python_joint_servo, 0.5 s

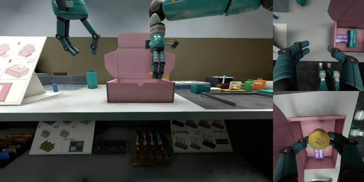R joints 123 49 -72 80 -82 98 60, 577 -81 103, 0 0 -100, -100 0 0, 46, tips 0 -32 146, 12 32 147, -12 32 147. L joints 123 77 -62 118 -92 94 -20, 527 187 188, 43 1 -90, 0 -100 -1, 49, tips 0 34 145, 12 -33 146, -12 -33 147. Torso joints 338. Base. Head 0 12. Camera 182 0 113, 98 0 -20, 0 -100 0
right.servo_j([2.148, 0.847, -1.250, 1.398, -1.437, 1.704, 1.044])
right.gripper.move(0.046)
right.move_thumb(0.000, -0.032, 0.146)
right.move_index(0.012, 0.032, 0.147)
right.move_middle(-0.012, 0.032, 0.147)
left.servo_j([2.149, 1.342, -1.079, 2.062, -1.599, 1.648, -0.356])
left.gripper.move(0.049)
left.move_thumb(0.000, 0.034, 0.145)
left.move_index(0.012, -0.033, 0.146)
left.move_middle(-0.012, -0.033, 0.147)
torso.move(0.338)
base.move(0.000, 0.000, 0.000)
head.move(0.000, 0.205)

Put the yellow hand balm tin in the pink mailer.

right.servo_j([2.040, 0.830, -1.287, 1.422, -1.515, 1.595, 1.045])
right.gripper.move(0.032)
right.move_thumb(0.000, -0.019, 0.143)
right.move_index(0.012, 0.021, 0.145)
right.move_middle(-0.012, 0.020, 0.145)
left.gripper.move(0.050)
left.move_middle(-0.012, -0.032, 0.147)
head.move(0.003, 0.205)
